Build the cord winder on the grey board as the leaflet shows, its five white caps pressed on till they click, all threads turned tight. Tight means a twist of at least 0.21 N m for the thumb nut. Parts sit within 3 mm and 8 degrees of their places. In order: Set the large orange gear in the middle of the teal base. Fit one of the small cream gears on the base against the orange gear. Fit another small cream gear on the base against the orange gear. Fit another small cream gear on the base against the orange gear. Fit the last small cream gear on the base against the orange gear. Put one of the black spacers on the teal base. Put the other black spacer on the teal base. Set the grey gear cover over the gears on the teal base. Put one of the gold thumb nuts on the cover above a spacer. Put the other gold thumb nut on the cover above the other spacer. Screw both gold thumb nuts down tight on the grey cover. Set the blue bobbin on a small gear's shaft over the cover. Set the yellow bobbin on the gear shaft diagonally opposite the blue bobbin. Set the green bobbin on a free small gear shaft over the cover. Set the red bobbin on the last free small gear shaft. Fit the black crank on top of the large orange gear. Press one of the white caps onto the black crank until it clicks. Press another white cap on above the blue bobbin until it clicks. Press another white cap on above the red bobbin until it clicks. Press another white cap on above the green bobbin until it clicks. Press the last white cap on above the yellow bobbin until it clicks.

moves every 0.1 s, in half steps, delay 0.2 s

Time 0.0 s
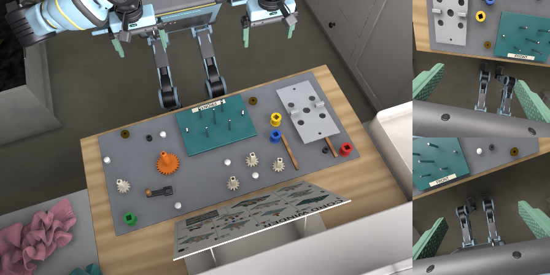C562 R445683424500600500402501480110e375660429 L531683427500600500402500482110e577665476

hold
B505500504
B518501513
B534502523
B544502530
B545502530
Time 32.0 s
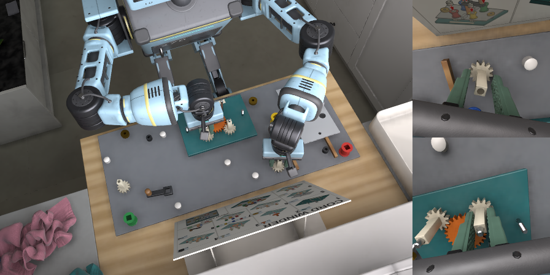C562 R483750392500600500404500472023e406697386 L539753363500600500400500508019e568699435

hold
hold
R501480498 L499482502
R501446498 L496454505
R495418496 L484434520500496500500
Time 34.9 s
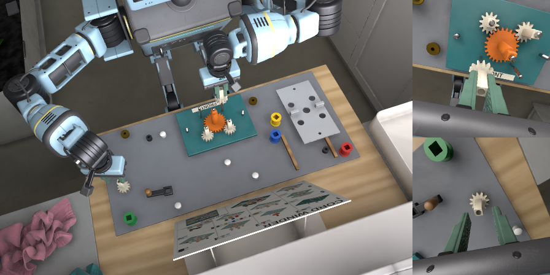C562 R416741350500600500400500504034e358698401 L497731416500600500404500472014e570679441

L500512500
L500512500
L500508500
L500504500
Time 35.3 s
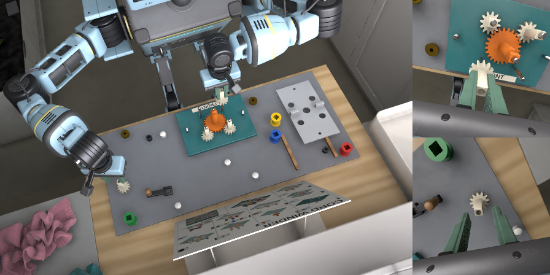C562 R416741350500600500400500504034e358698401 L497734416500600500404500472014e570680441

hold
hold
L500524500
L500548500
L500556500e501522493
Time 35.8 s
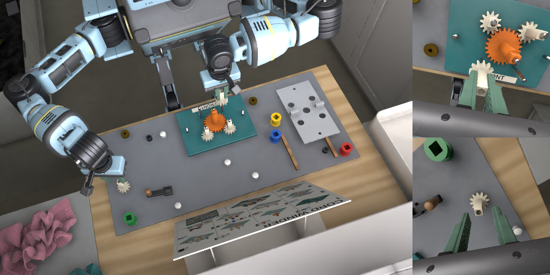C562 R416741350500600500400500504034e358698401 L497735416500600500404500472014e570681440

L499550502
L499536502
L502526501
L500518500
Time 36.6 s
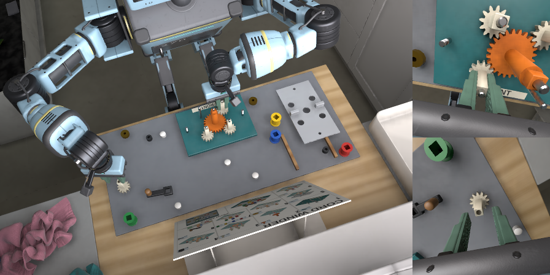C562 R416741350500600500400500504034e358698401 L497750416500600500404500472014e571688438

R504532501
R509562502
R506560502
R502534501500500500465 L500504500500500500510
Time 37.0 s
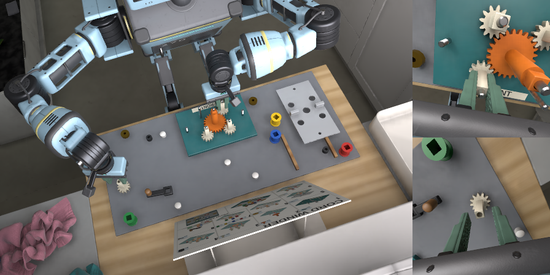C562 R417748351500600500400500504034e358701400 L497750416500600500404500472014e571688438

R500514500
hold
hold
R500500500
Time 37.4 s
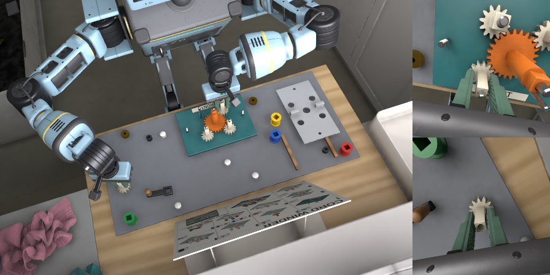C562 R417753351500600500400500504014e358703400 L497750416500600500404500472024e571688438

hold
R502496501 L500494500
R508474506500498500500 L500466500
R519452518500496500500 L503434500
R542452541500492500500e511476496 L512416494e504456518
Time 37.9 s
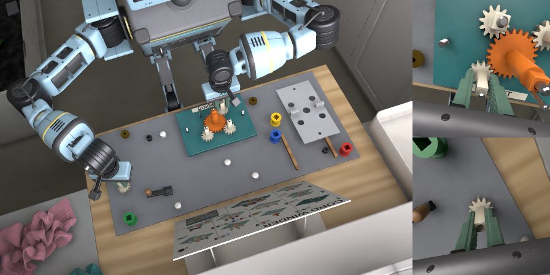C562 R418750351500600500400500504013e358702400 L497747416500600500404500472024e571687439

R563466560500490500500e517478491 L526412487500494500518e511456524
R572476567500490500500e524484486 L551436474500470500500e526470531
R575478570501490498500e531486484 L577466461500448500500e540488537
R574476568501488498500e535484482 L590492457501444498500e541500535
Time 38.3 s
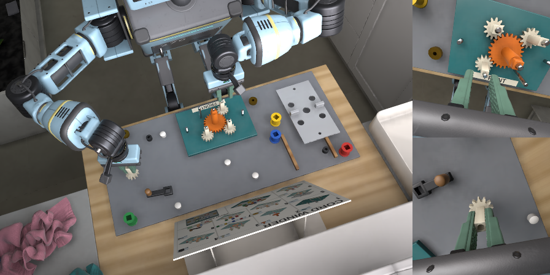C562 R429742363500600499400500497013e361698398 L503730413500600500407500463040e574679444

R572476570500488500500e542486479 L593506456501450498500
R572476570500490500500e547482479 L592512455500452500500
R572478570503490500500e550480478 L594516455500450500500
R572478570501488498500e559478480 L594518455498450499500
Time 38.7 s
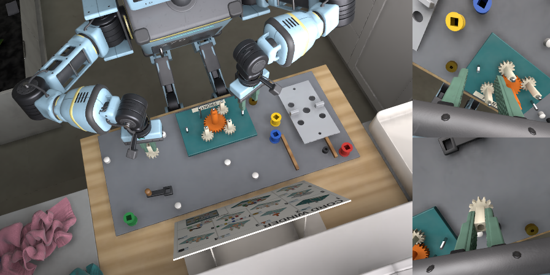C562 R445737378500600499401500489013e370694394 L523730403500600501429500430042e583680451

R572478570501488498500e563480481 L594518455498450499500
R572476570501488498500e566476484 L593516454498448499500
R572476570501488498500e574474487 L592516455501448498500
R572476570501488498500e581474490 L593516456501450498500
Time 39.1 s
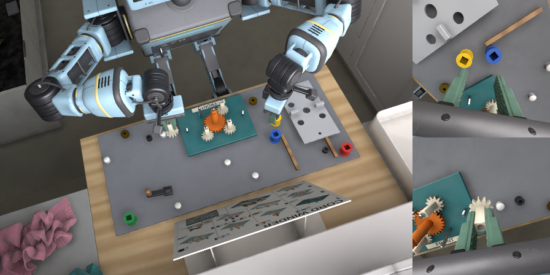C562 R460733393500600500402500480013e384689390 L543734393500600500460500408042e588683455

R569482567500490500500e577480492 L593518456498452499500
R559492557500492500500e571482497 L593520454498452499500
R545508543501492498500 L589528455498452499500
R524512521 L581544459498452499500
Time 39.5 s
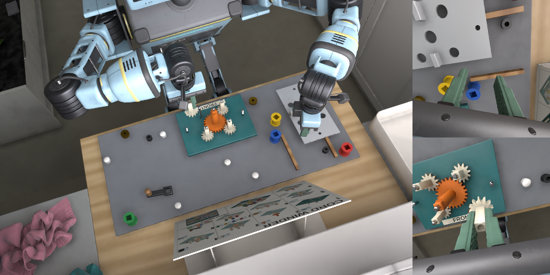C562 R475729407500600499404499473013e401684388 L564738383499600501497501400042e589686455

R508508506 L571556465498454499500
L546558478498472499500
L520552488498490499500
L505532497
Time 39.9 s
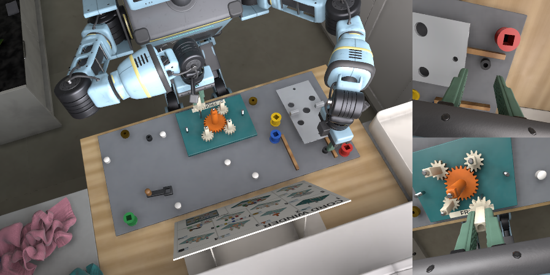C562 R478731410500600500404500471013e404685388 L578748376499600500528501404042e588693452

R500500500
hold
L498500499
hold
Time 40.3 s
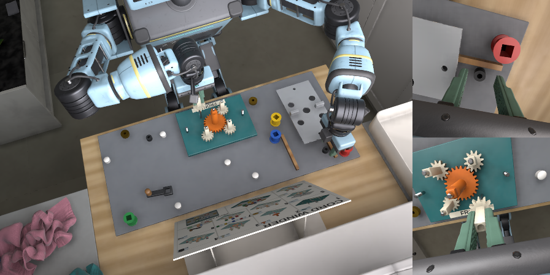C562 R478731410501600500404500471013e404685388 L579752375500600500528500404042e588695452

hold
R499504502
R498508503
R497510500
R498510499
R500512500
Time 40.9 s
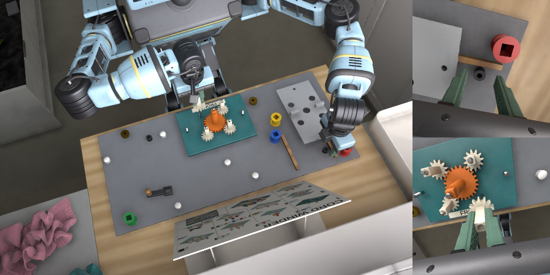C562 R478732410501600500404500471013e404685388 L579752375500600500528500404042e588695452

R499510502
R499506502
R500502500
hold
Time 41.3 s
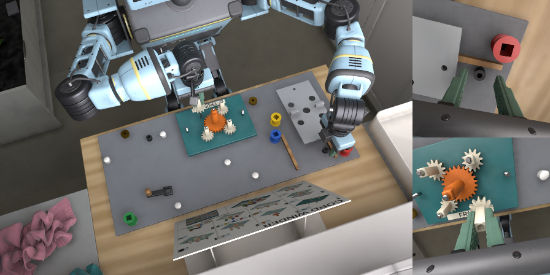C562 R478734410501600500404500471013e404686388 L579753375500600500528500404042e588695452

hold
R500524500
R500550500
R500558500
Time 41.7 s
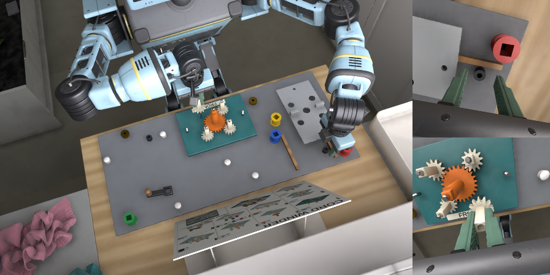C562 R478736410500600500404500471013e404687387 L579752375500600500528500404042e588695452

R500550500
R500536500
R499524502
R499518502e500502500
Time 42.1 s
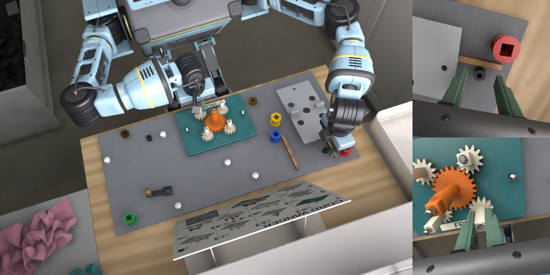C562 R478747410500600500404500471013e404694386 L579753375500600500528500404042e588695452

R500518500
hold
R500506500
hold
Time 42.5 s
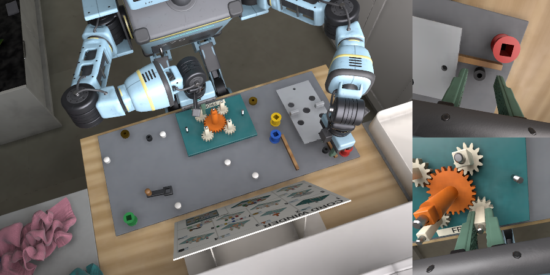C562 R478749410500600499404500471013e404694386 L579752375500600500528500404042e588694452

hold
L493514499
L487528500
L490530500
R500506500500500500510 L497520500500500500460
L500510500500500500460
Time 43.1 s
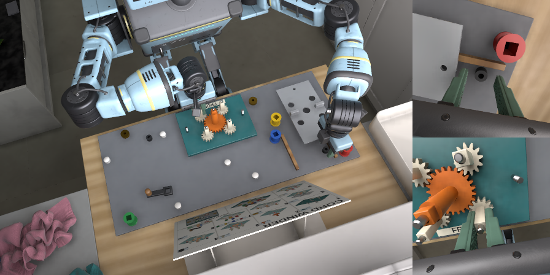C562 R478749410500600499404500471013e404694386 L577756376500600500528500404042e588696451

L500504500500500500461
hold
hold
hold
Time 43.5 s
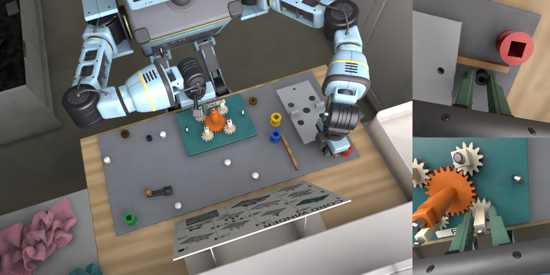C562 R478750410500600499404500471023e404695386 L577758376500600500528500404019e588697451

R500494500 L500496500500502500500
R500466500 L495474503500506500500
R498436499 L483452509500514500500
R490416497 L455454525500532500500
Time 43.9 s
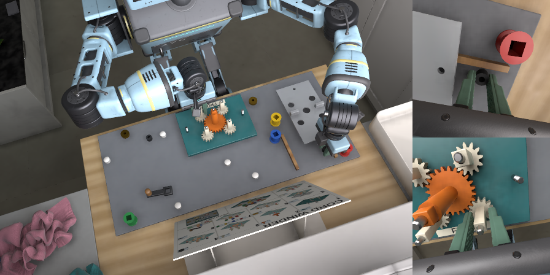C562 R478747410500600500404500471023e404693386 L577756376500600500526500404019e588696452

R475418490500500500512 L428470540500548500500
R448458479 L416480548500558500500
R422502469e414506509 L410484549502562501500e504480514
R408530465 L410486549503562500500
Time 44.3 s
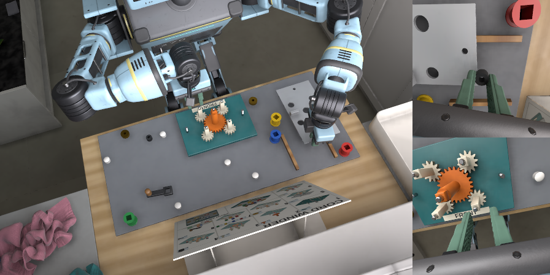C562 R472732408501600499404500471035e397687388 L563748383500600499494499400019e591692456

R408536465 L412484547503562500500
R411540468500500503500 L413486549502562501500
R412542469 L413486549502562501500
R414544467 L413486549502562501500
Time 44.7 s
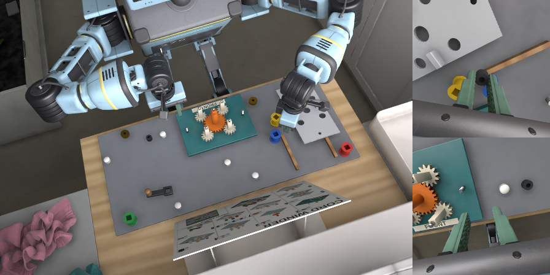C562 R452740401501600500404501471035e376693392 L544745394501600500449500414019e590689456

R418546468e418526542 L412486547502562501500e482488484
R437546476 L413486549502560501500e475482477
R460542486499500502500 L416488548502556501500
R481526495 L431502539502548501500
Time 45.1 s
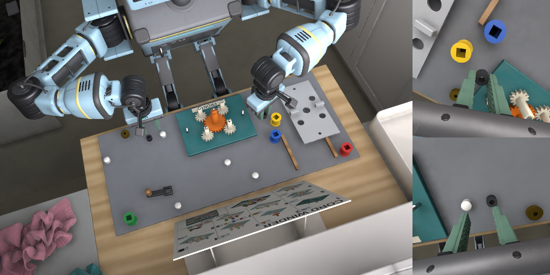C562 R435749394501600500404501471035e358700400 L525742405501600500416501446019e586686452

R494510498 L449518529502538501500
L473516515499522502500
L492510504
L500504500
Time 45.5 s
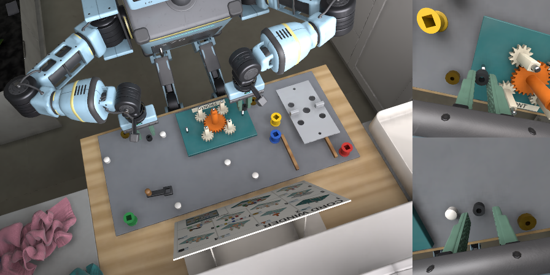C562 R433753393500600500404500471035e356701402 L514744411500600500404500472019e582687448

hold
hold
L500502500
L500504500
L500508500
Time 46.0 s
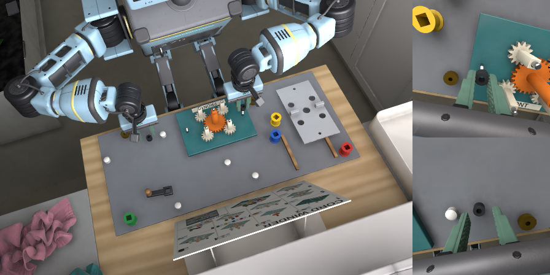C562 R433753393500600500404500471035e356701402 L514745411500600499404500472019e582687448

L500510500
L500510500
L500512500
L500512500
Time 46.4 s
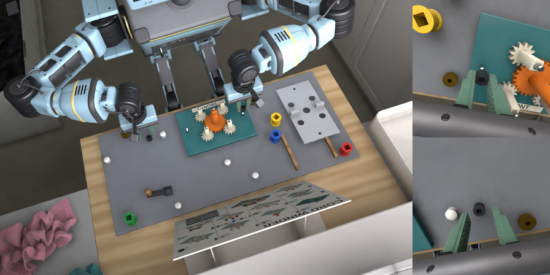C562 R433753393500600500404500471035e356701402 L514747411500600499404500472019e582688447

L500512500
L500510500
L500512500
L500512500
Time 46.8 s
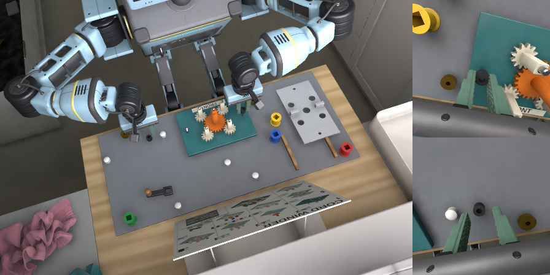C562 R433753393500600500404500471035e356701402 L514749411500600499404500472019e582689447

L500512500
L500512500
L499512502
L499510502e498498499
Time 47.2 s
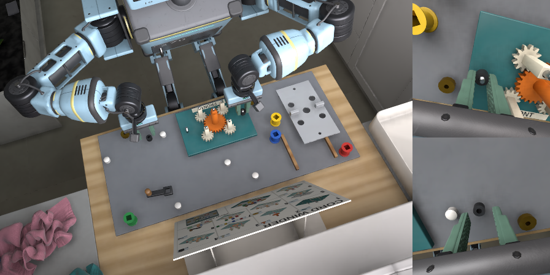C562 R433753394500600500404500471035e356701402 L514752411500600499404500472019e582691447

L500510500
L500510500
L500512500
L500508500
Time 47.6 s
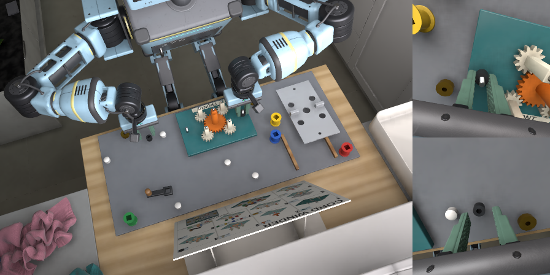C562 R433753394500600500404500471035e356701402 L514754411500600499404500472019e582691447

L500504500
hold
hold
R504516498
R507530498
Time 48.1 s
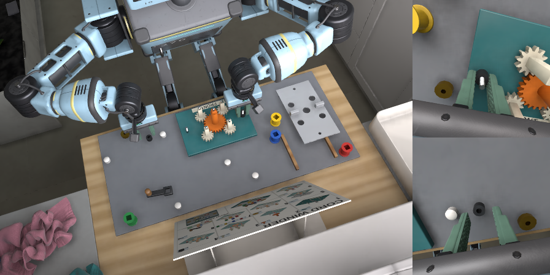C562 R433753394500600500404500471035e356701402 L514755411500600499404500472019e582692446

R504530498
R503520500 L500504500502500501511
R500510500
L500502500500500500500
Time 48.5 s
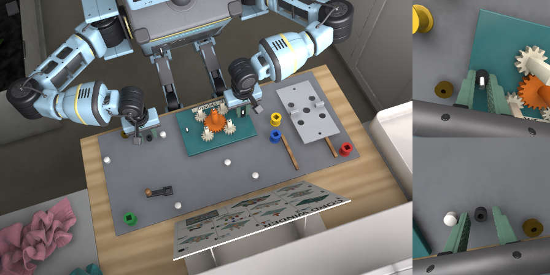C562 R434758393500600500404500471035e357704401 L514755411500600499404500472019e582692446

R500500500
R500500500500500500464
hold
hold
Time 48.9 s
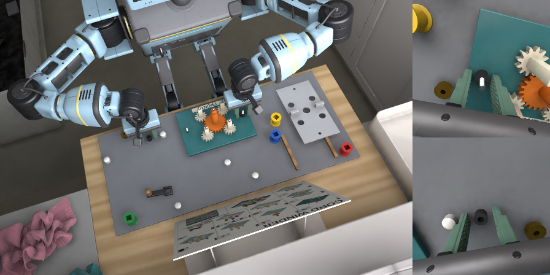C562 R434759393500600500404500471035e357704401 L514755411500600500404500472030e582692446

hold
R503494500 L500494500
R514470501 L500466500
R530446504 L503440500500498500503
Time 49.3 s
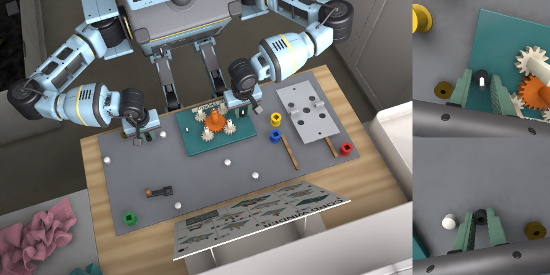C562 R434759393500600500404500471019e357704401 L514755411500600500404500472030e582692446

R559444506 L514442498500480500500
R585452509e583466456 L528460500500460500500e514476521
R599462510e598468457 L545478498500440500500e524482531
R599468510e600474464 L562488498500426500500e532488540
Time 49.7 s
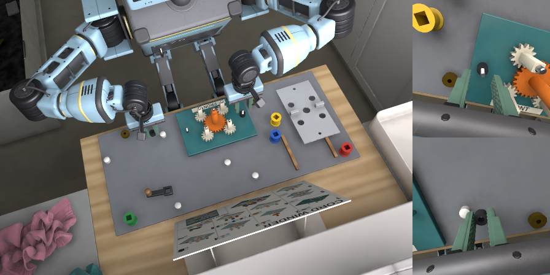C562 R443749394500600500404500471019e369698394 L516745411500600500407500462033e584686450

R589484509501500498500e588486473 L579496496500420500500e540496549
R571500507 L590504499502420501500e543508555
R539508503 L588506498500420500500e541508555
R513510500 L581508498501420498500e533504549
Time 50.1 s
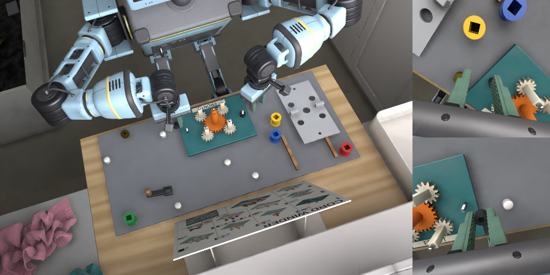C562 R463743396499600500404500471019e388694388 L530742411500600500441500419033e592686460

R500506500 L578508498501420498500
L578512498500422500500
L566522501500434500500
L546526500500448500500
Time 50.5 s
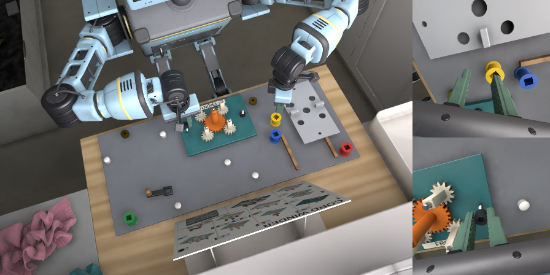C562 R466745396500600500404500471019e390695388 L548744410500600500498500400033e599688470

L521518499501472498500
L506506499
L500500500498500499500
hold
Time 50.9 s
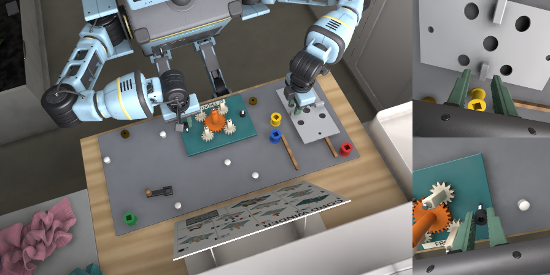C562 R466745396500600500404500471019e390695388 L557748410500600501529501404033e601690473

L500498500500500500500
hold
hold
R502504501
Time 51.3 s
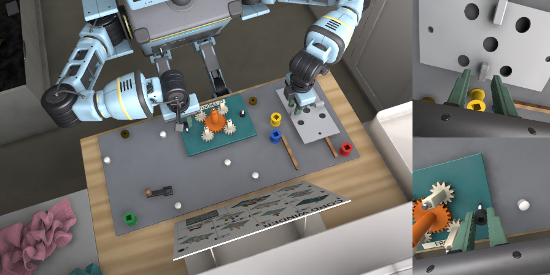C562 R466745396500600500404500471019e390695388 L557748410500600500529500404033e601690473

R504506501
R502508501
R500510500
R500512500
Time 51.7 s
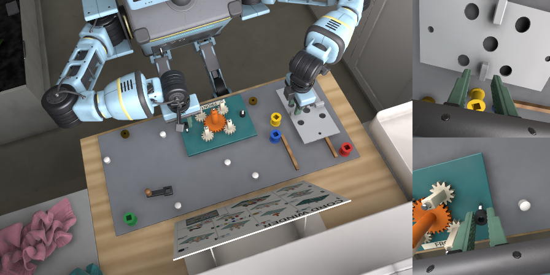C562 R467746396500600500404500471019e390696387 L557748410500600500529500404033e601690473

R500512500
R500512500
R500512500
R500512500
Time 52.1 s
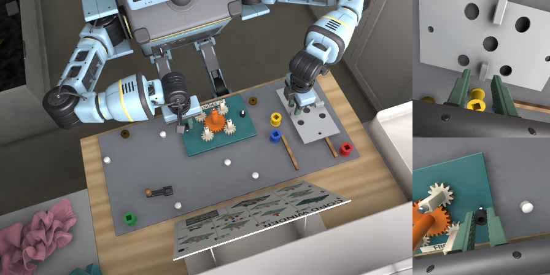C562 R467748396500600500404500471019e390697387 L557748410500600500529500404033e601690473

R500512500
R500510500
R500510500
R500512500
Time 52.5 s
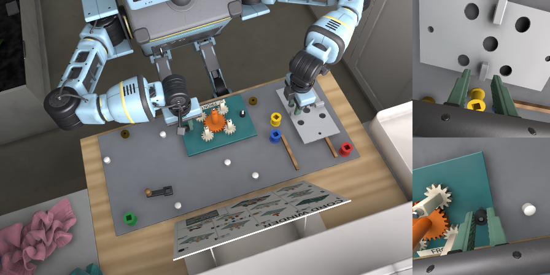C562 R467751396500600500404500471019e390699387 L557748410500600500529500404033e601690473

R500512500
R500500500
hold
hold
